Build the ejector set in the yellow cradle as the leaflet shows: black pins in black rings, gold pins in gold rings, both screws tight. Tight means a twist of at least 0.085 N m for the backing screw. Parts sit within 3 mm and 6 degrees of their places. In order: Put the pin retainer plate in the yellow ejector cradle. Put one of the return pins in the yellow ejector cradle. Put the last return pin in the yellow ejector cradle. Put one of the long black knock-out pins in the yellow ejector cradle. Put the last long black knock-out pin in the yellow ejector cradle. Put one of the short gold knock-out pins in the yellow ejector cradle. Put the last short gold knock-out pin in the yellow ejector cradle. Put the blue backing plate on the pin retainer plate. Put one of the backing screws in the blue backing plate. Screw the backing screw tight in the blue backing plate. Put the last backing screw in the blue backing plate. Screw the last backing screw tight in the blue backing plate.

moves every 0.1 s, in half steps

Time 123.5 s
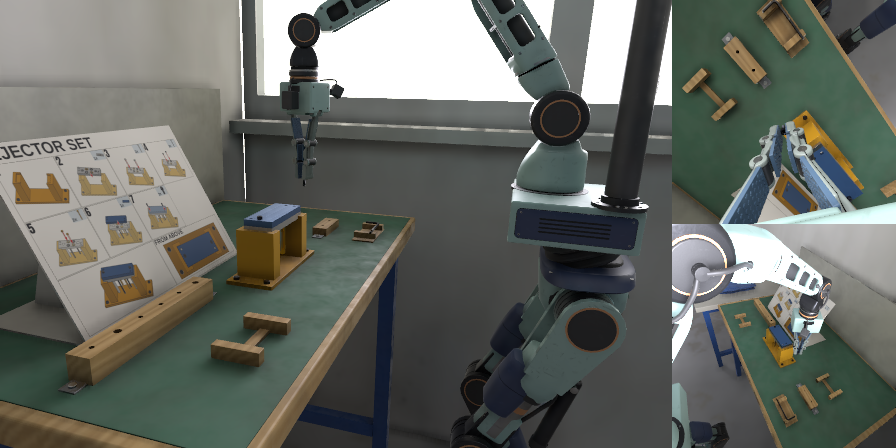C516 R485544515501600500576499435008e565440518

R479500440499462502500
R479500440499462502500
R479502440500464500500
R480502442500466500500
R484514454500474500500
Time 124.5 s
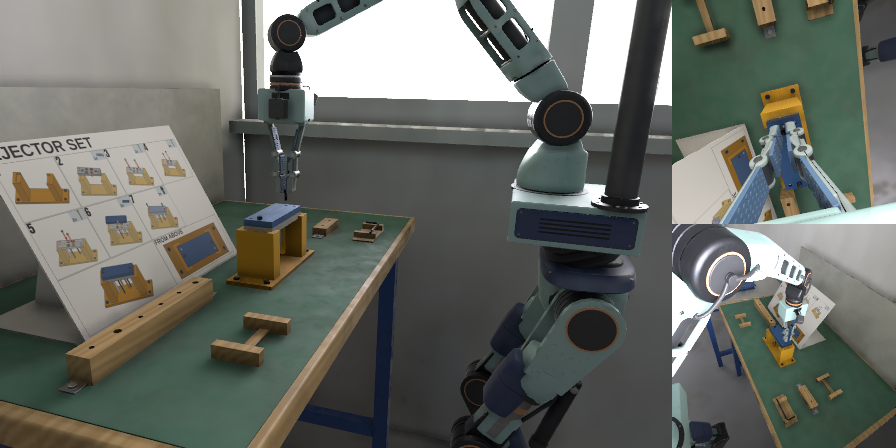C516 R478548496500600500596500472008e557445514

hold
R501502498501500498500
R501506496503500499500
R499510497
R500512500
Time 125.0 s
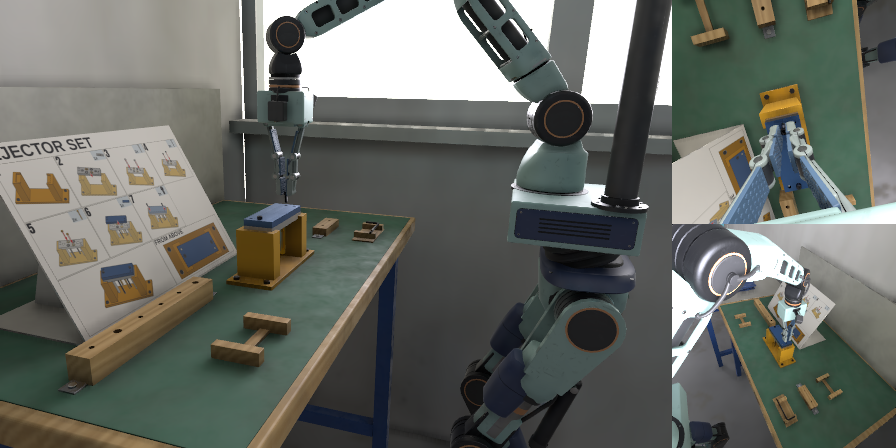C516 R478549495501600501596500472008e556445513

R499512502
R500510500
R500510500
R500510500
R500510500
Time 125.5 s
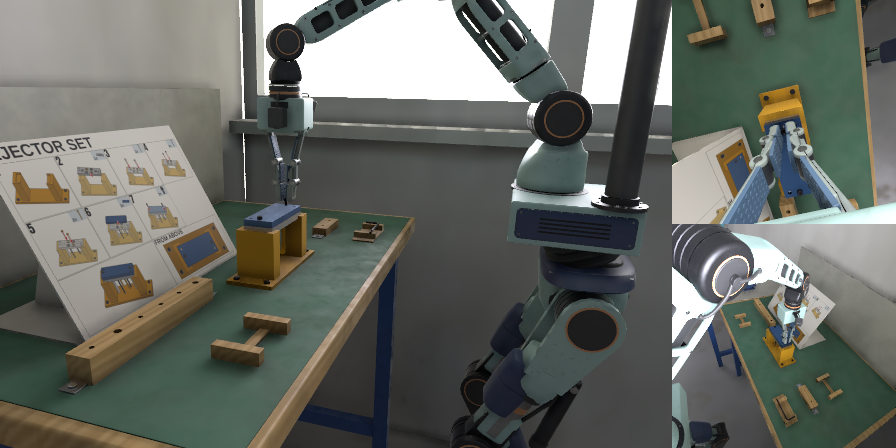C516 R478552495501600501596500472008e555446513

R500508500
R500508500
R501506498
R500500500
hold
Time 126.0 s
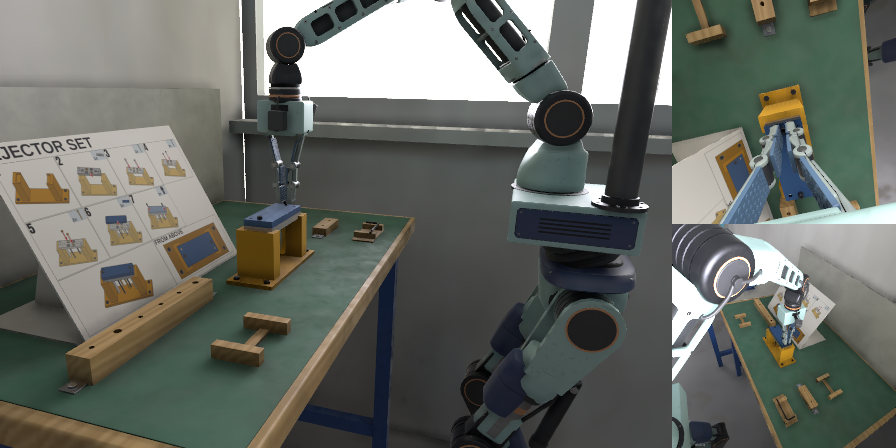C516 R478553495500600501596500472008e555447514

hold
hold
hold
hold
R501500498500544500500
R503502499500588500500
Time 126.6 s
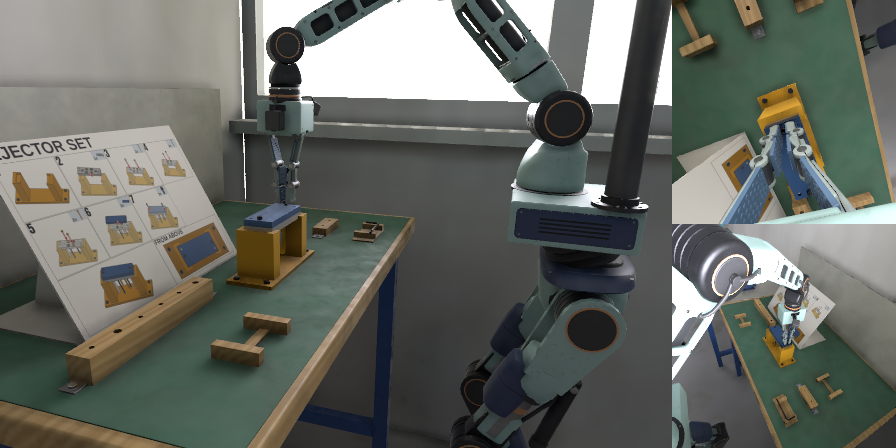C516 R478553495500600501587500451008e555446513

R503502499500602500500
R503504499500604500500
R503504499501606498500
R503506499501604498500
R503506499500606500500
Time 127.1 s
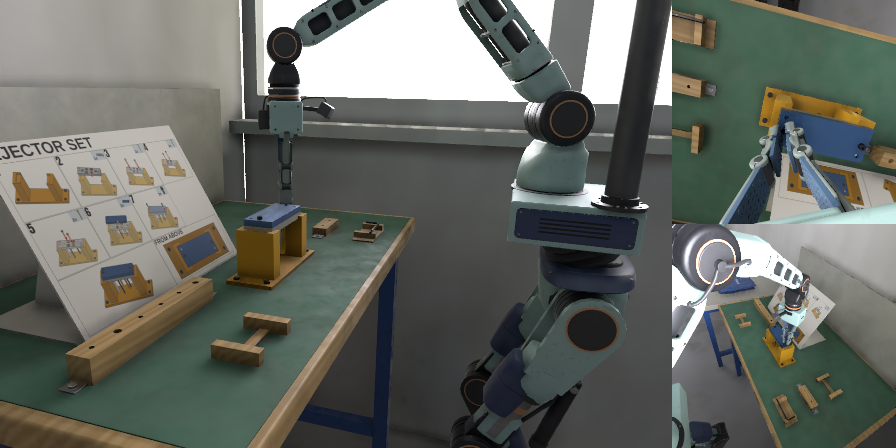C516 R478553495501600501508501400008e555446506

R503506499502604501500
R503506499500604500500
R503506499500604500500
R503506497500604500500
R503506497502604501500
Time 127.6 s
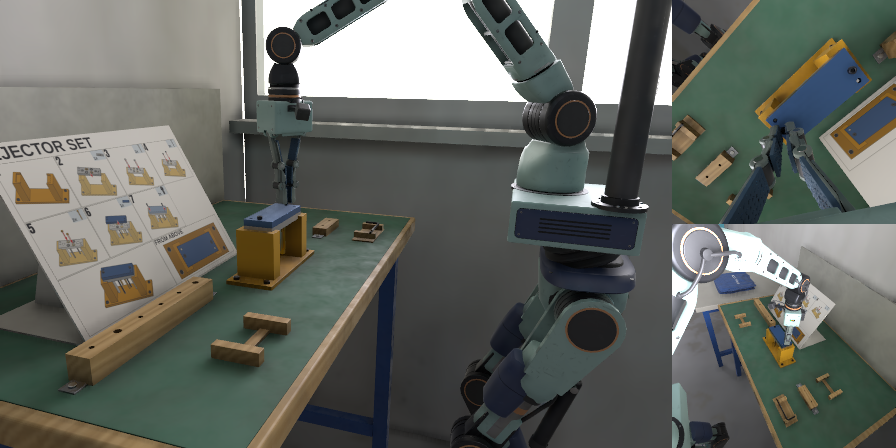C516 R478553495501600501428501430008e556445499

R503506497502606501500
R503506497500604500500
R503506497500606500500
R503506499500606500500
R501506498502604501500
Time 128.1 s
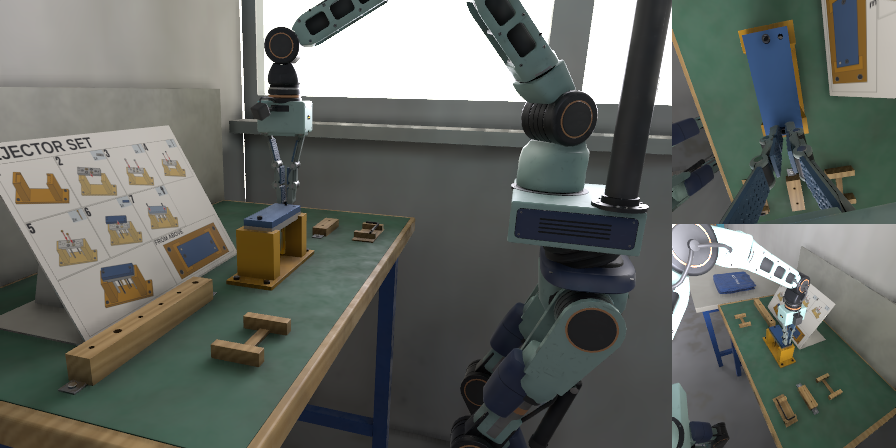C516 R478553495501600501405501532008e556446491

R501506498502604501500
R501506498501606503500
R501506498501606503500
R500506500501606503500
R500506500502588501510
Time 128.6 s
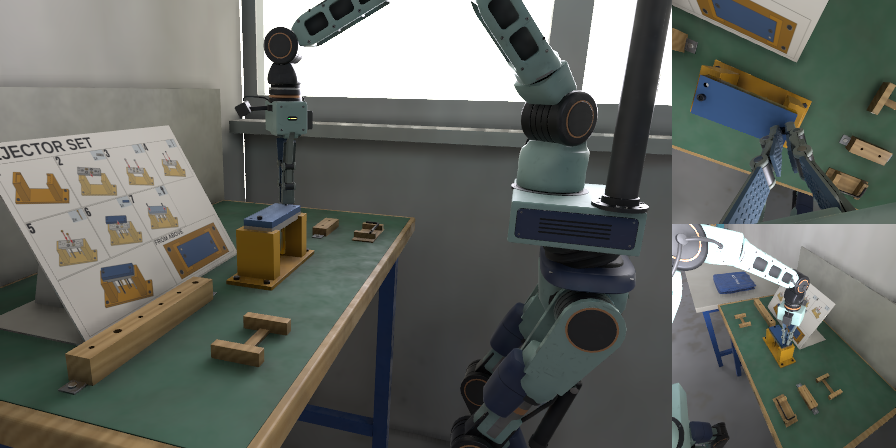C516 R478553495501600501473500596008e556448484

R500506500502514501500
R500506500501434498500
R500506500499394497500
R497500501498386499500
R500498500500388500500
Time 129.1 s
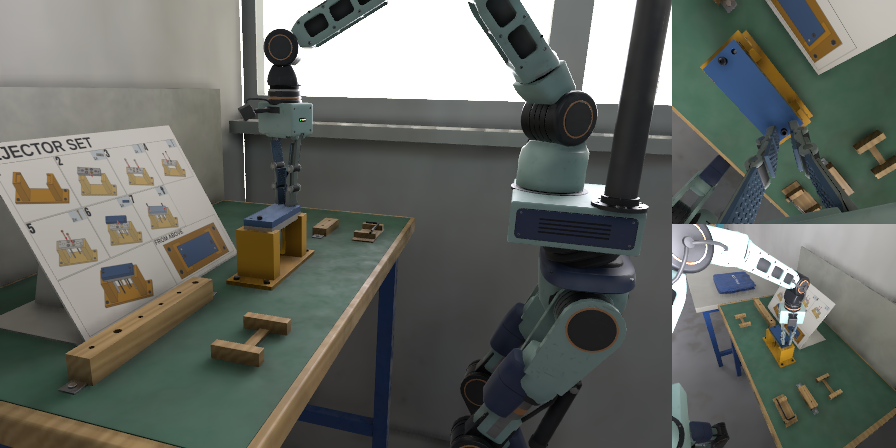C516 R478554495501600501425500567018e556447487

R500500500501388498500
R501500498499388497500
R500500500499390497500
R500500500498390499500
R500500500498390499500
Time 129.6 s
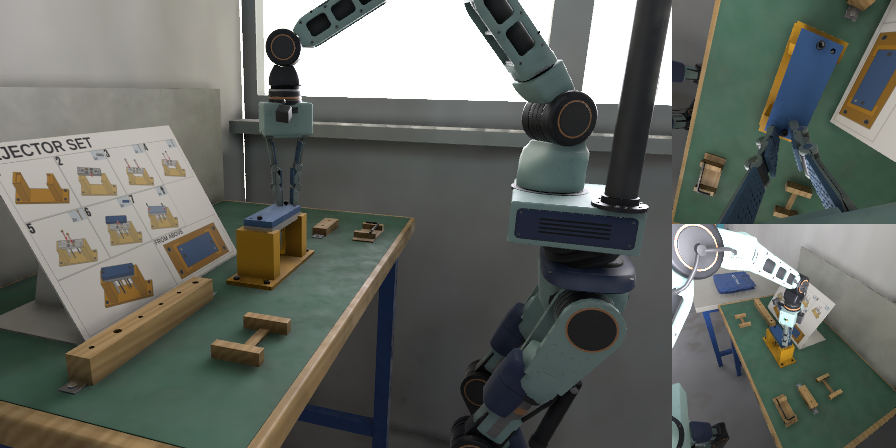C516 R478554495501600501409501458018e556446495

R500500500499388497500
R500500500501390498500
R498500499500390500500
R500500500498390499500
R500500500499390497500
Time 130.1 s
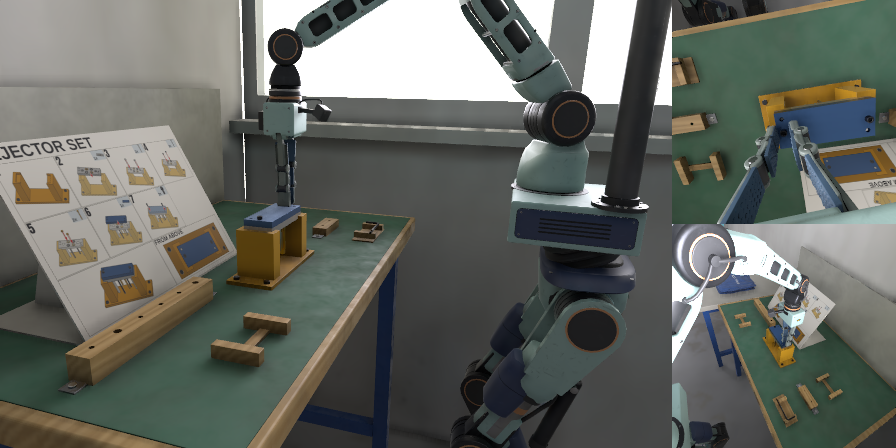C516 R478554495501600501489501401018e555445503

R500500500499388497500
R500500500498388499500
R500500500500390500500
R500502500500390500500
R500502500500390500500
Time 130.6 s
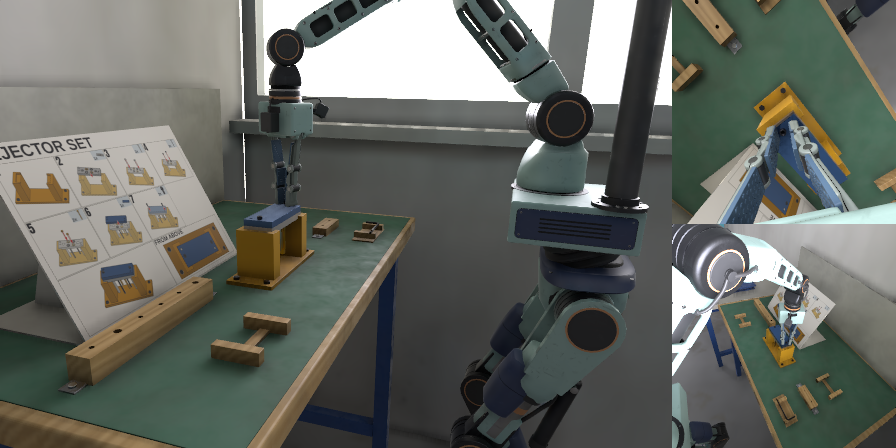C516 R478554495501600501581500441018e555446510

R500500500500390500500
R500498500501390498500
R500500500501388498500
R500500500498388499500
R500500500498390499500
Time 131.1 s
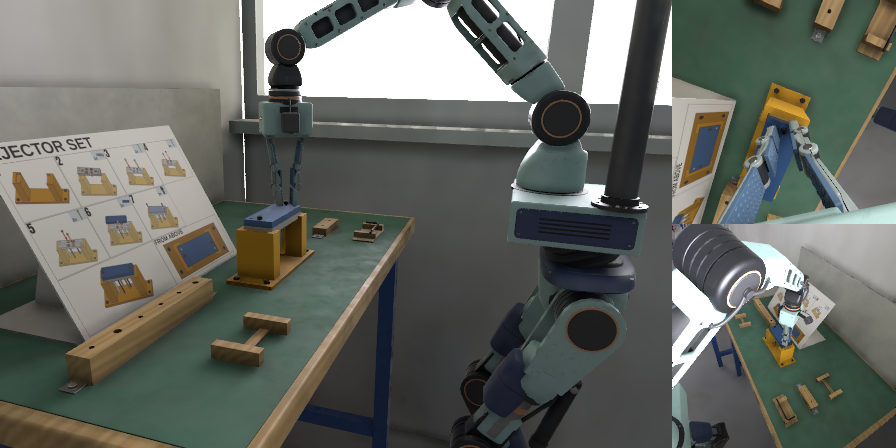C516 R478554495501600501591499540018e554448518

R500500500500390500500
R500500500500388500500
R500500500500390500500
R500500500498390499500
R501500498498396499500
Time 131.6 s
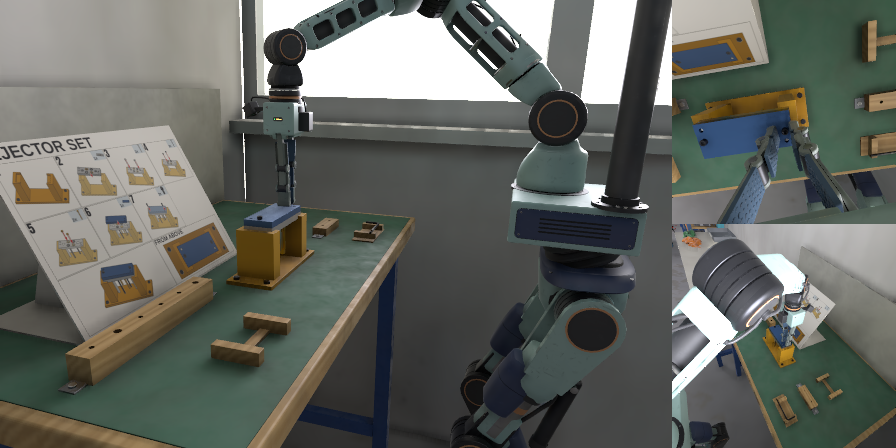C516 R478554495501600501511499599018e552452527

R500500500500438500500
R500500500500478500500
R500500500
R500500500500500500482
hold
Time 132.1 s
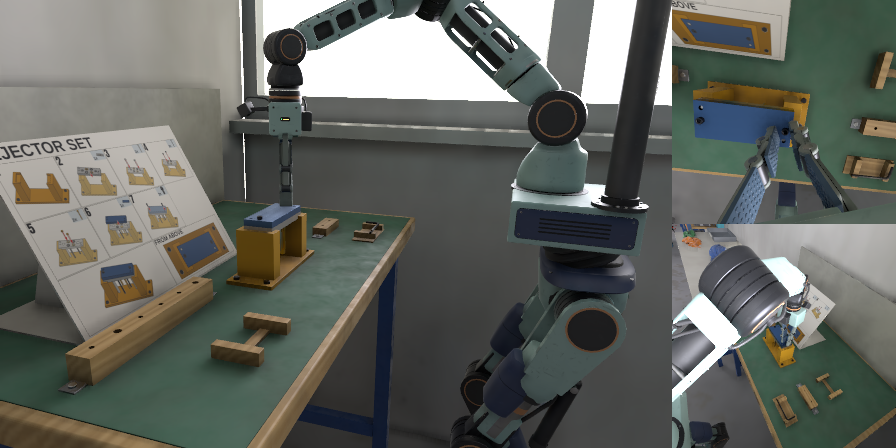C516 R478554495501600501492499600015e552453529

R500500500
hold
hold
hold
hold
hold
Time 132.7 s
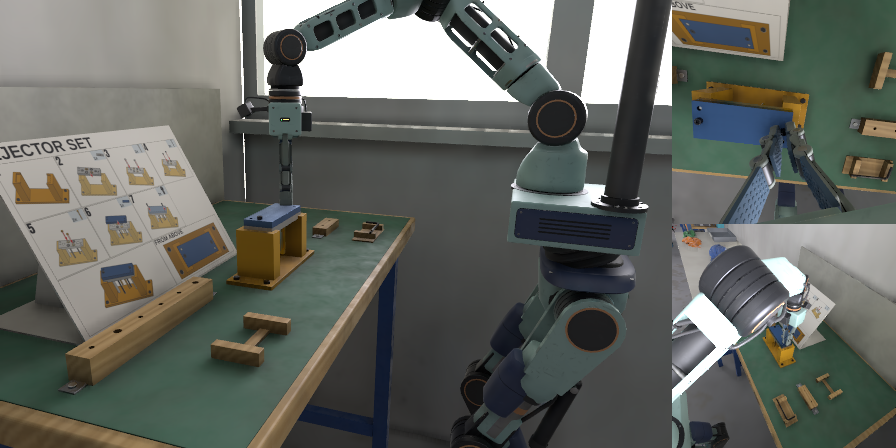C516 R478554496501600502492499600008e552453529

R501500498500548500500
R501500498500594500500
R501500498500610500500
R501500498500610500500
R501500498500612500500
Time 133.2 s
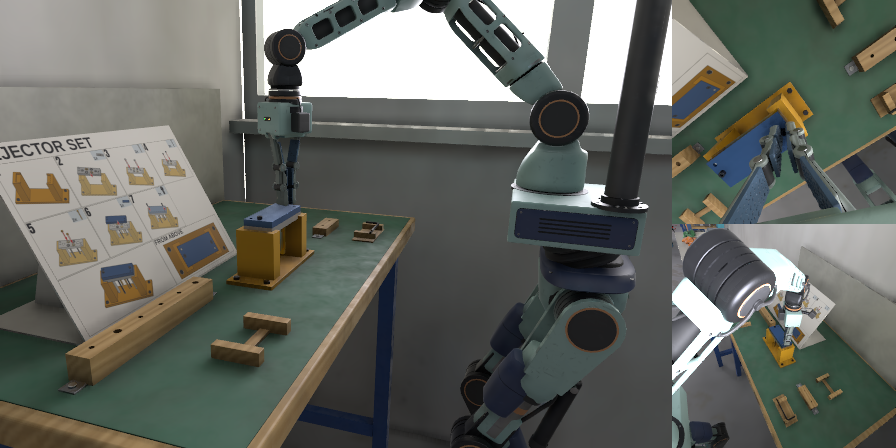C516 R478554496501600501571499570008e553450523

R501500498500610500500
R501500498502610501500
R501500498502610501500
R501500498500610500500
R501500498500610500500
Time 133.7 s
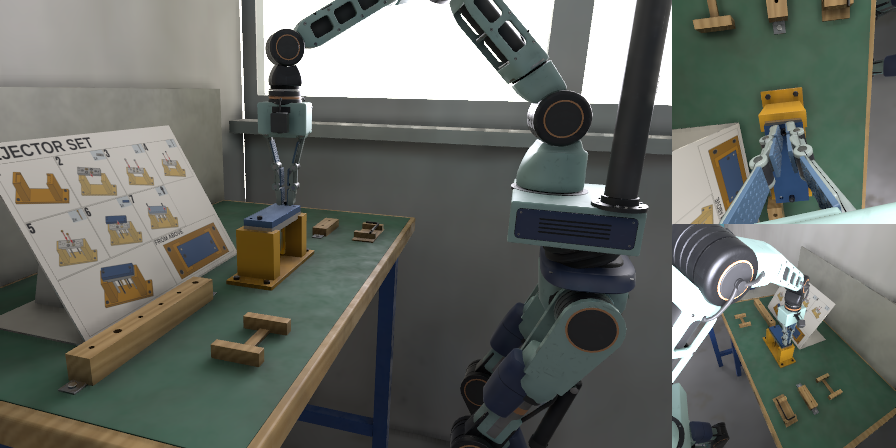C516 R478554495501600501597499475008e554447515

R503500499500610500500
R503500499500612500500
R502500501502612501500
R503500499502610501500
R502502501500610500500
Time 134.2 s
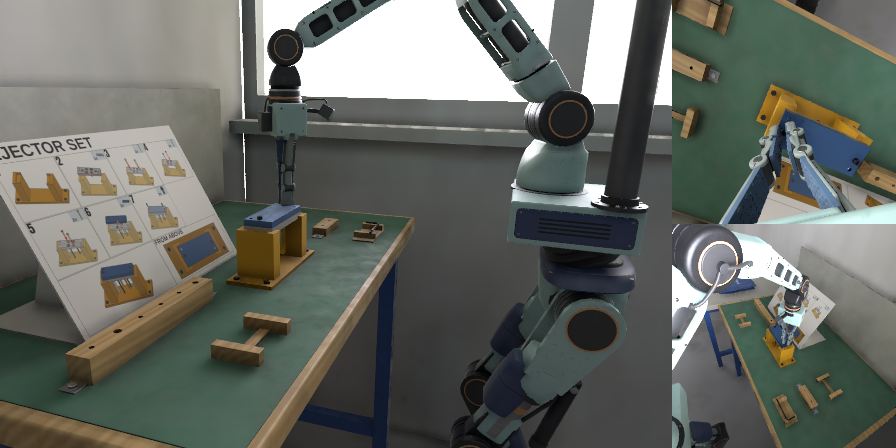C516 R478554495500600501526501404008e555446507

R502502501500612500500
R502502501500610500500
R502502501502610501500
R502502501502610501500
R502502501500610500500
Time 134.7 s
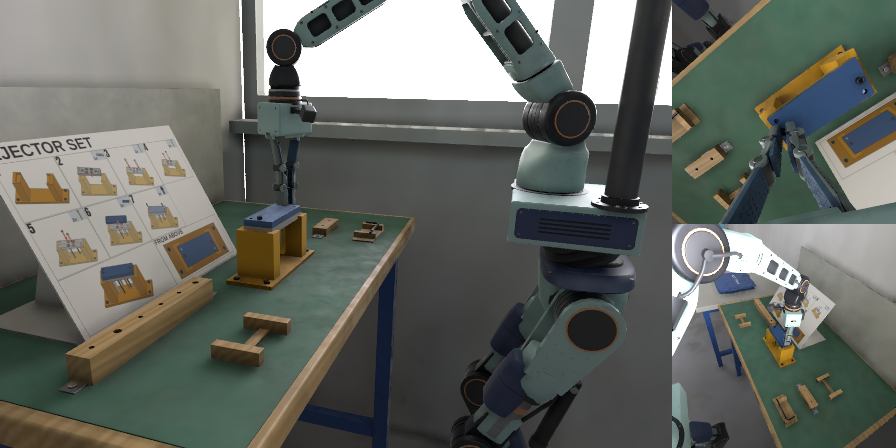C516 R478554495501600501438501422008e556445499

R502502501500610500500
R502502501502610501500
R502502501502612501500
R502502501502610501500
R502502501502610501500
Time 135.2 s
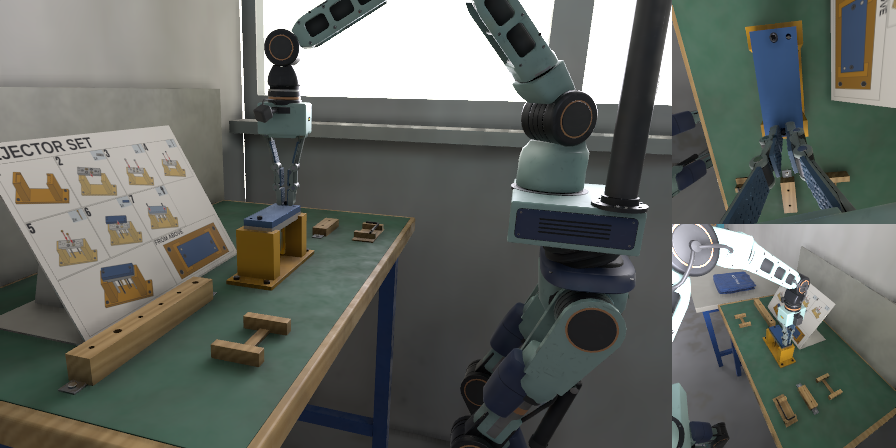C516 R478554495501600501403501524008e556446492

R502502501501610503500
R502502501501612503500
R502502501502612501500
R501502503502612501500
R501500503502596501510
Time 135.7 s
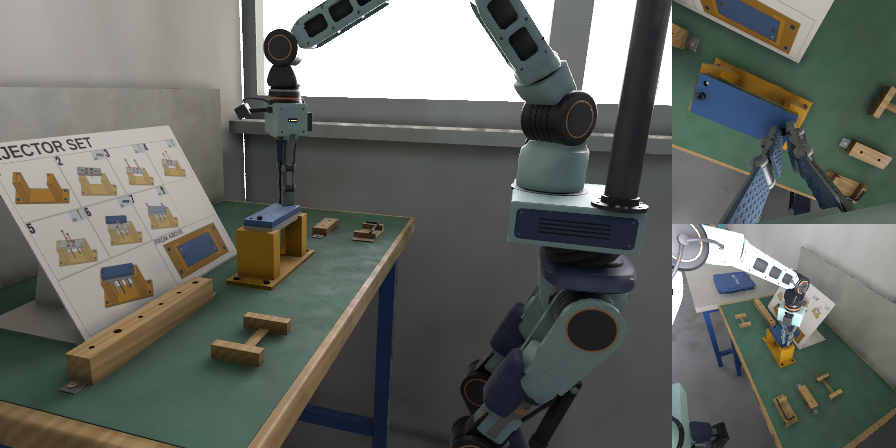C516 R478554495501600500471500596008e556448484

R501500503502520501509
R501500503501436498500
R500500500501396498500
R498500499500388500500
R501500498498388499500
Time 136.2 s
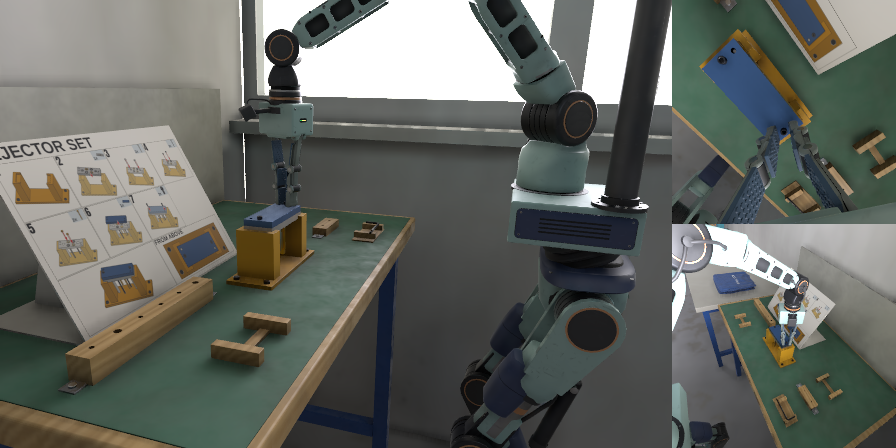C516 R478554495501600501425500566017e556447487

R500500500499390497500
R497500501501388498500
R498500499501388498500
R501500498499390497500
R500500500498390499500
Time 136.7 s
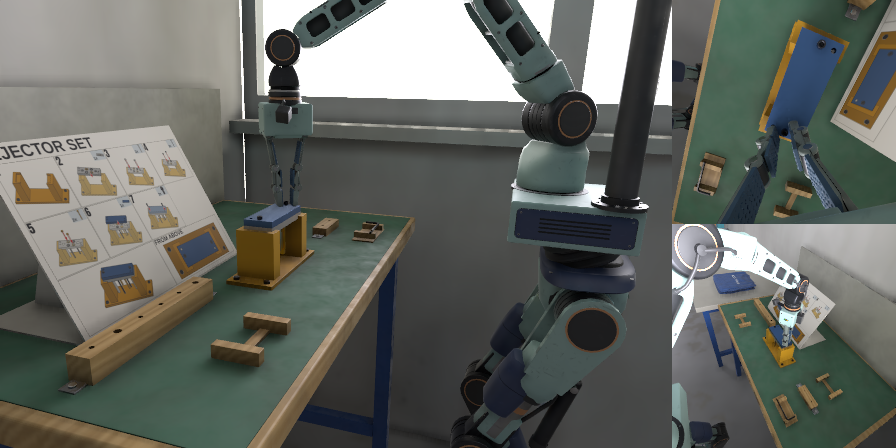C516 R478554495501600502405502469017e556446495

R500500500498388499500
R500500500499390497500
R500500500499390497500
R500500500500390500500
R500500500500388500500
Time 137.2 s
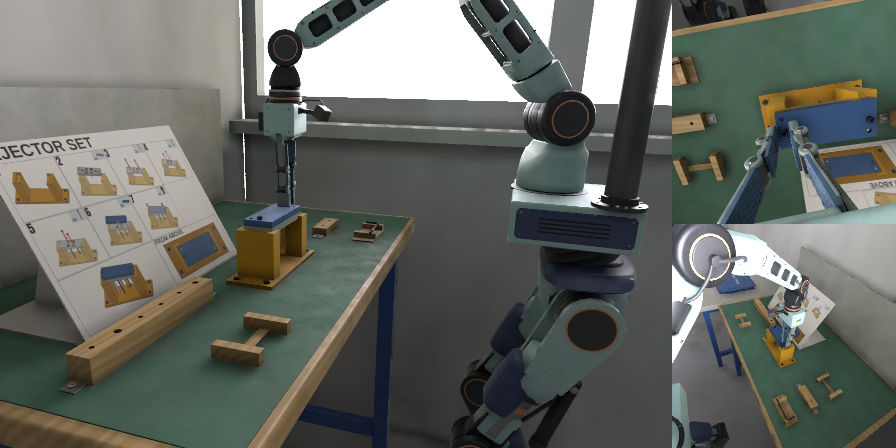C516 R478554495500600501490501401017e555445503

R501500498499390497500
R500500500499390497500
R500500500500388500500
R500500500500390500500
R500500500500388500500
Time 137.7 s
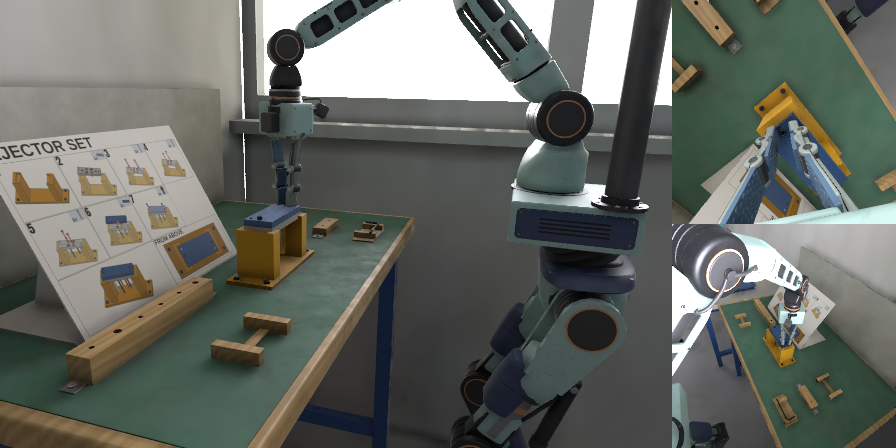C516 R478554495501600501581500441017e555446510

R500500500498388499500
R500500500498388499500
R500500500500388500500
R500500500500390500500
R500500500500392500500
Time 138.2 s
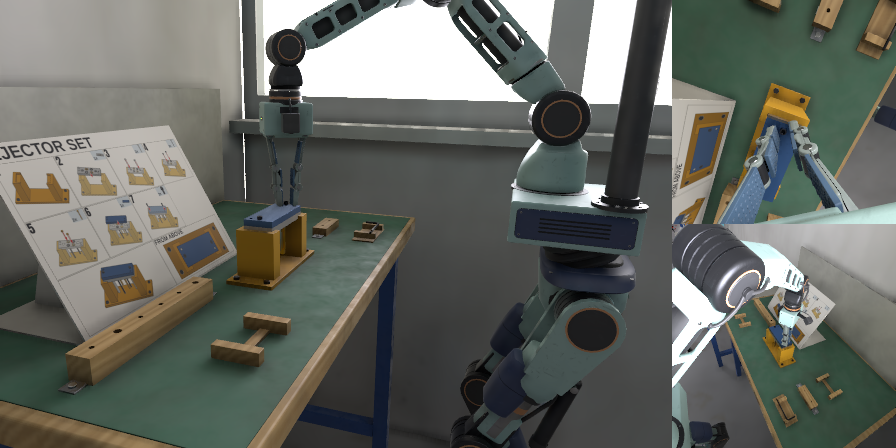C516 R478554495501600501595499530017e554448518

R498498499500388500500
R500500500500390500500
R500500500500388500500
R500500500500388500500
R500500500500398500500
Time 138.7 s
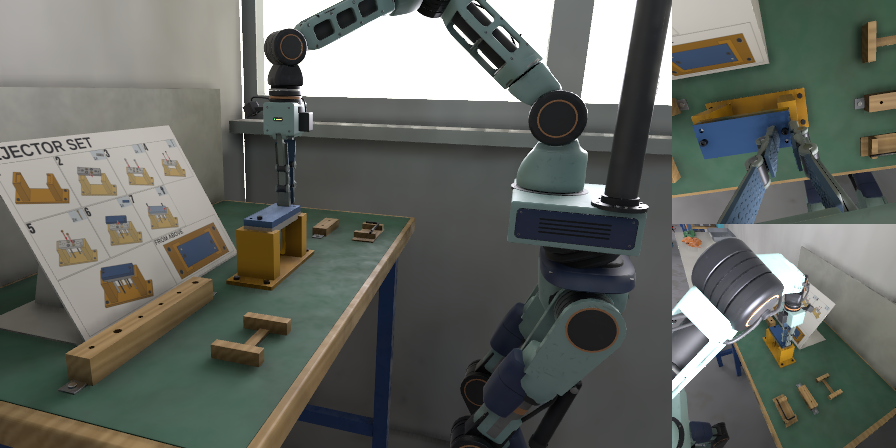C516 R478554495501600501520499598017e552452526

R500500500500438500500
R500500500500478500500
R500500500500496500500
R500500500500500500482
hold
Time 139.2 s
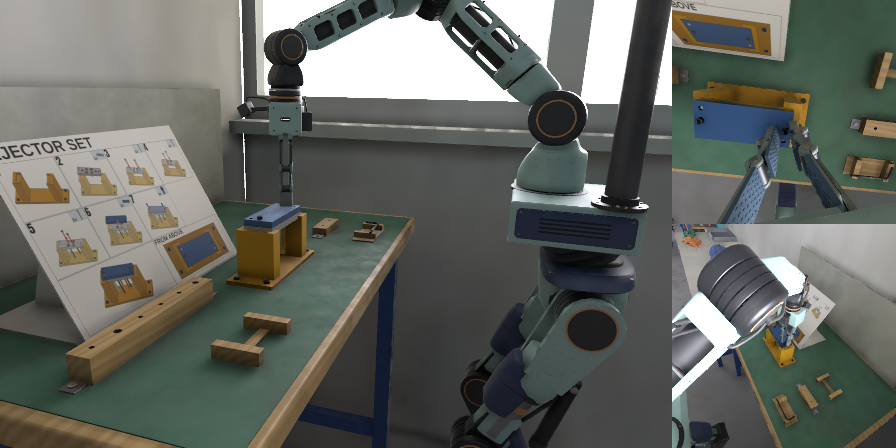C516 R478554495501600501492499600017e552453529

hold
hold
hold
hold
hold
hold
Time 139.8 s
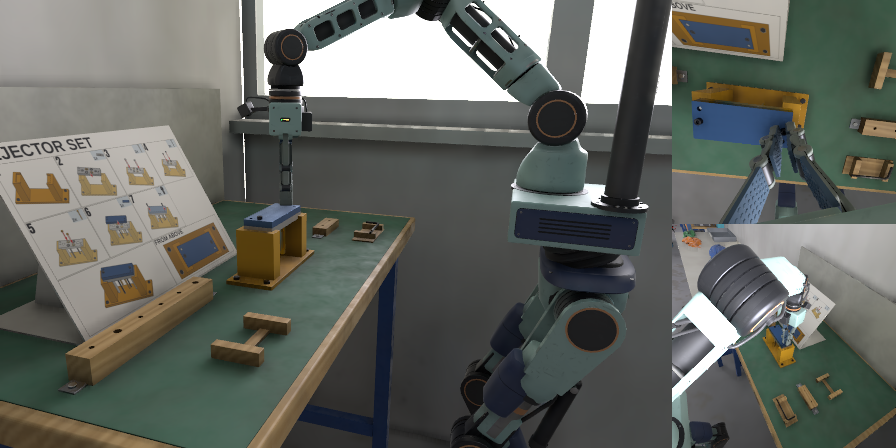C516 R478554496501600502492498600008e552453529

R501500498498546499500
R501500498498592499500
R501500498500610500500
R501500498502610501500
R501500498500610500500
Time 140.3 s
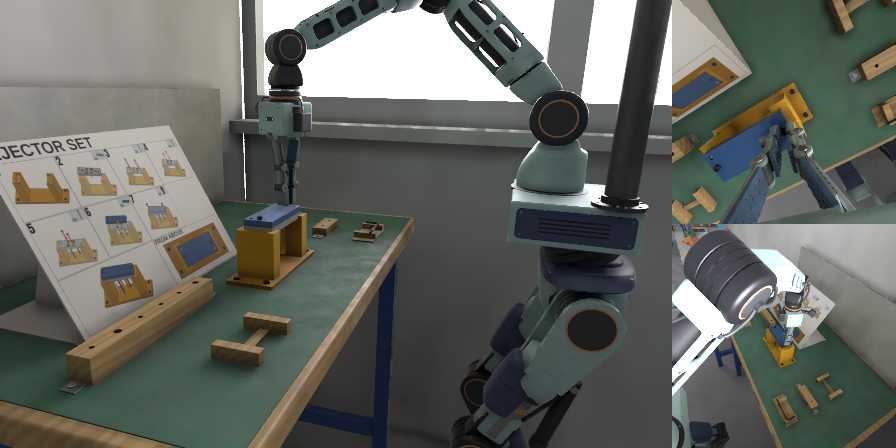C516 R478554496501600501555499584008e553450523

R501500498500610500500
R501500498501610498500
R501500498501610498500
R501500498502610501500
R501502498502612501500
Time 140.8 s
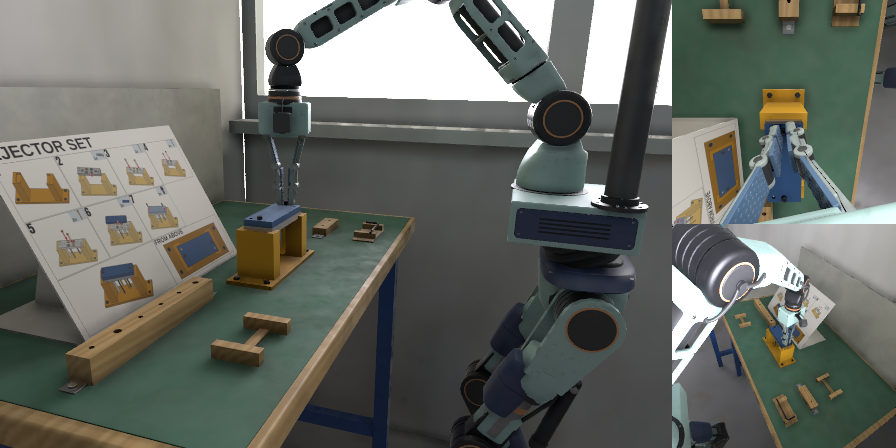C516 R478554495501600501600499495008e554447514

R500502500500610500500
R502502501500612500500
R502502501500610500500
R502502501500612500500
R502502501502612501500
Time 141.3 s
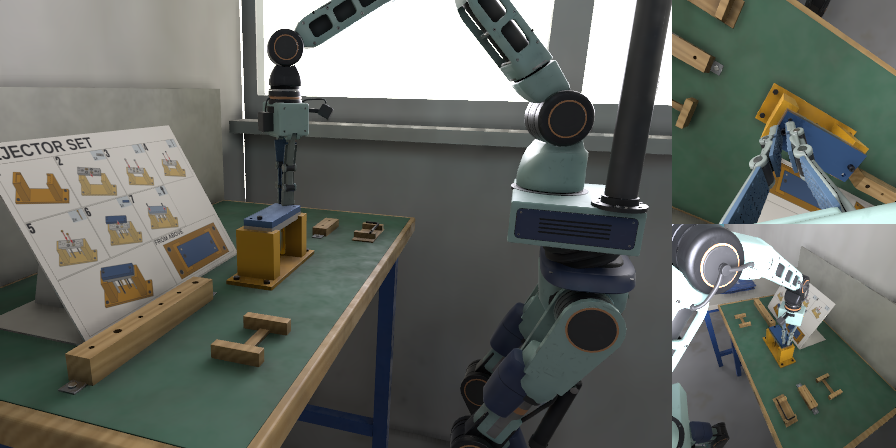C516 R478554495501600501546500411008e555446507

R502502501502612501500
R502502501500610500500
R502502501500610500500
R502502501500612500500
R502502501502610501500
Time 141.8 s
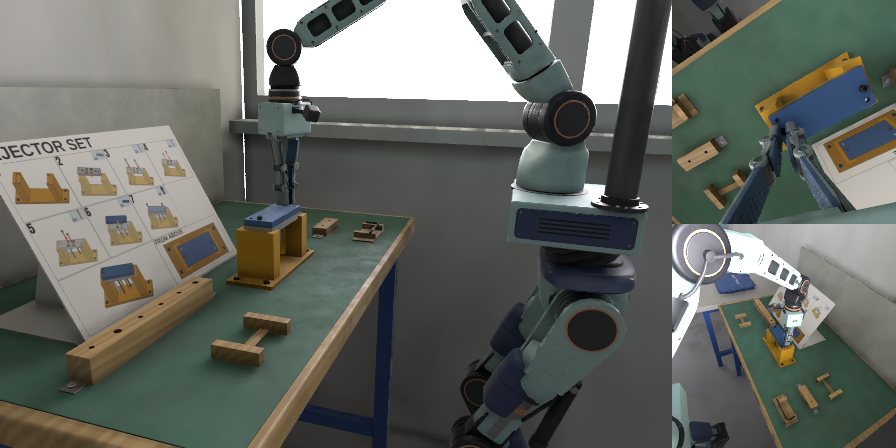C516 R478554495501600501437501422008e555445499

R502502501502610501500
R502502501502612501500
R502502501500610500500
R502502501502610501500
R502502501502610501500
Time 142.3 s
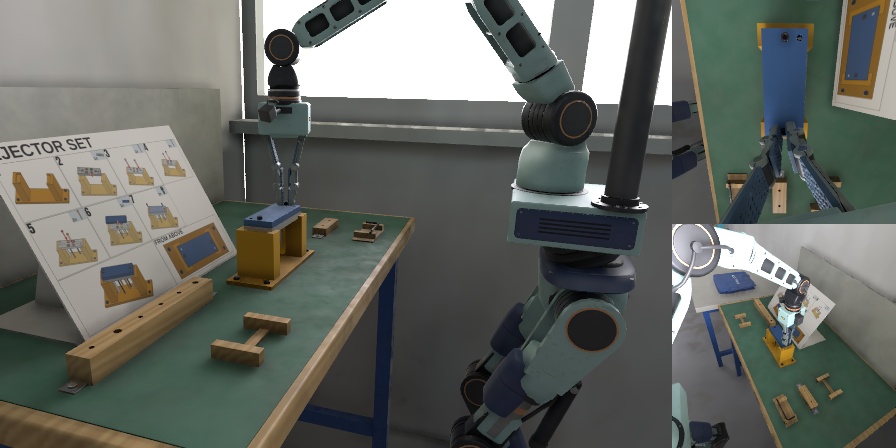C516 R478554495501600501401501514008e556446491

R502502501501612503500
R502502501501612503500
R502502501502610501500
R501502503502612501500
R501502503502596501510
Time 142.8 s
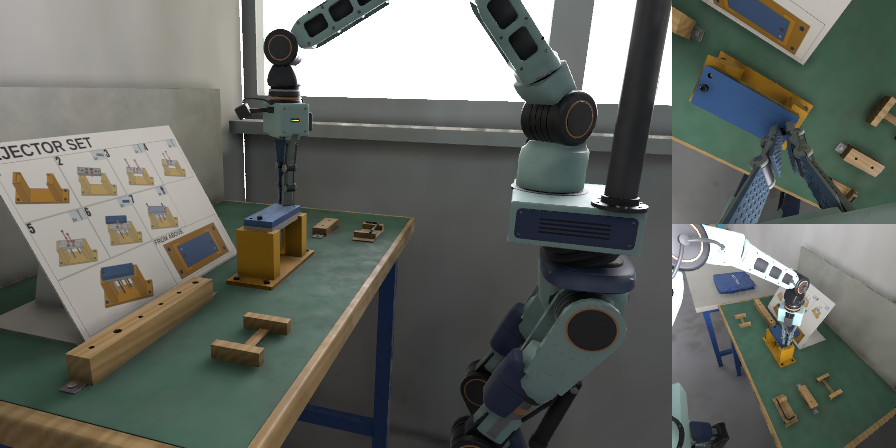C516 R478554495501600501463500593008e556448483

R501502503502518501509
R501502503501436498500
R500500500499396497500
R500500500499388497500
R500500500500388500500
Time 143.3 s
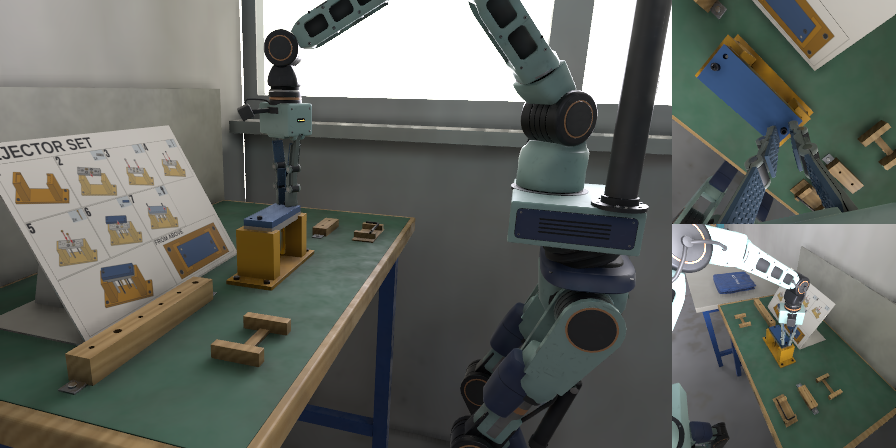C516 R478554495501600501433500574017e556447487

R498500499500390500500
R500500500499390497500
R498500499499388497500
R498500499498388499500
R501500498498390499500
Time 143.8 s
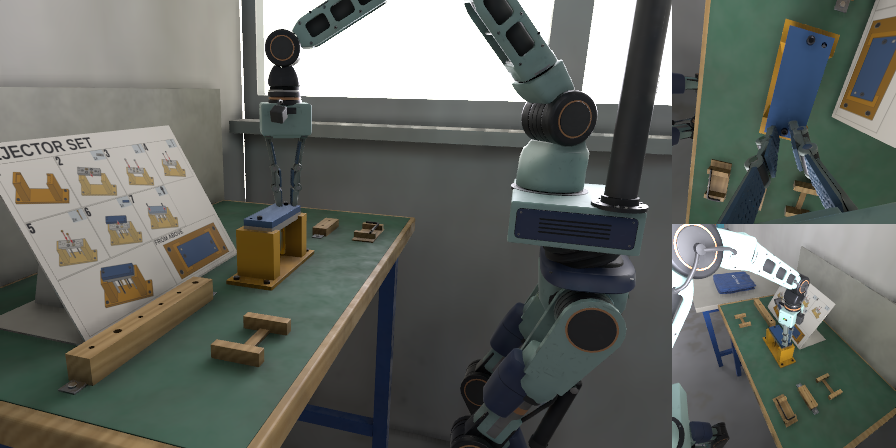C516 R478554495501600501402501479017e556446495

R500500500500388500500
R500500500500388500500
R500500500499390497500
R500500500499388497500
R500500500501388498500
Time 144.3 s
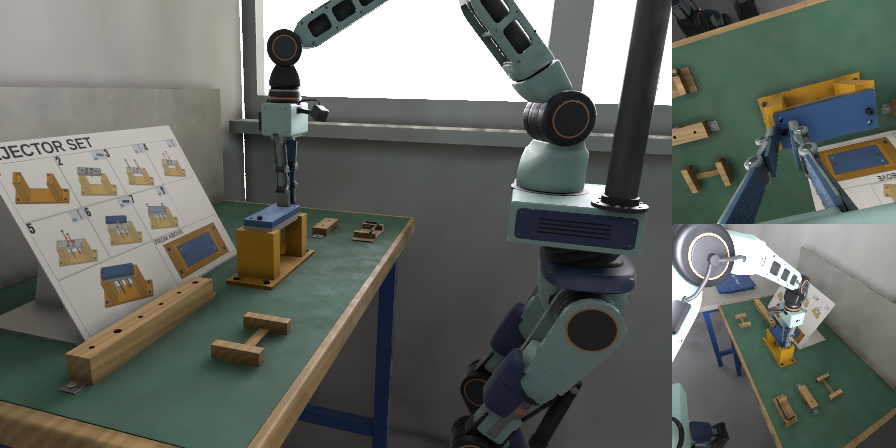C516 R478554495501600501470501405017e555445503

R500500500500390500500
R500500500498388499500
R500500500498390499500
R500500500500388500500
R500500500500390500500
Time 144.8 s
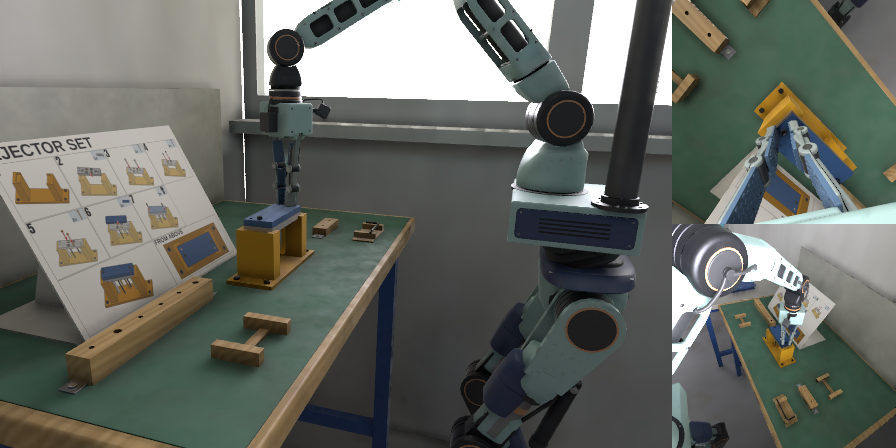C516 R478554495501600501575500433017e555446510

R500500500501390498500
R498500499501388498500
R498500499500388500500
R500500500498388499500
R502500501498388499500
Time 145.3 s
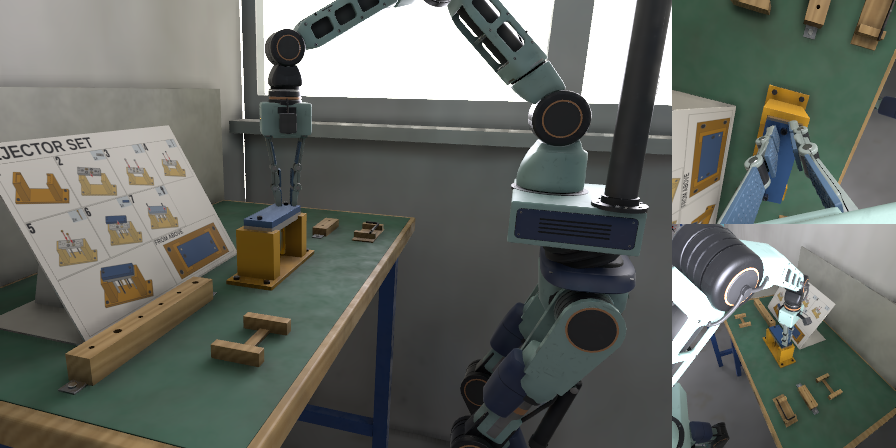C516 R478554495501600501598499521017e553448518

R500500500500390500500
R500500500500390500500
R500500500500390500500
R500500500500390500500
R501500498498396499500
